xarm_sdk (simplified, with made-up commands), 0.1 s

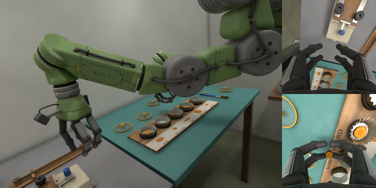R 514 -40 62, 2 -6 -100, -96 -29 0, 2, tips 18 -10 127, 18 8 126, -18 16 129, -18 -16 129. L 341 516 166, 0 0 -100, 96 27 0, 34, tips 19 26 147, 18 -25 147, -18 -25 147, -18 25 146. Base. Camera -82 623 413, 74 -60 -30, -66 -74 -15
right.set_servo_cartesian([513.6, -39.8, 62.4, -179.7, -3.5, -73.3])
right.set_gripper_position(15)
right.move_thumb(18.2, -10.5, 127.4)
right.move_index(18.4, 7.8, 126.1)
right.move_middle(-18.4, 15.6, 129.2)
right.move_ring(-18.4, -15.8, 129.2)
left.set_servo_cartesian([341.5, 516.0, 165.9, -179.9, -0.1, 105.7])
left.set_gripper_position(232)
left.move_thumb(18.5, 25.5, 146.8)
left.move_index(18.4, -24.9, 146.6)
left.move_middle(-18.4, -25.0, 146.8)
left.move_ring(-18.4, 24.8, 146.4)
base.move(0.0, 0.0, 0.0)

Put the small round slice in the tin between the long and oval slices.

right.set_servo_cartesian([485.7, 5.9, 62.8, -179.8, -3.4, -72.8])
right.move_index(18.4, 7.7, 126.2)
right.move_middle(-18.4, 8.2, 125.6)
right.move_ring(-18.4, -8.4, 125.6)
left.set_servo_cartesian([341.4, 515.9, 166.0, -179.9, 0.0, 105.7])
left.set_gripper_position(234)
left.move_index(18.4, -25.3, 146.7)
left.move_middle(-18.4, -24.7, 146.9)
left.move_ring(-18.4, 25.5, 146.8)
base.move(0.1, 0.1, 0.0)
